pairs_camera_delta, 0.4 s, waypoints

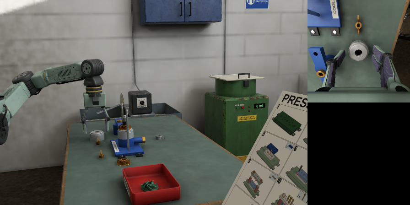R -232 106 1258, 3 98 18, -97 7 -23, 74. Base. Camera 370, -3 -98 -18

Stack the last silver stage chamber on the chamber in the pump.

position x=+1 y=+21 z=+4 rotation rx=+0.0 ry=+0.0 rz=-0.1 | base forward=+0 left=+0 turn_left=+0.0
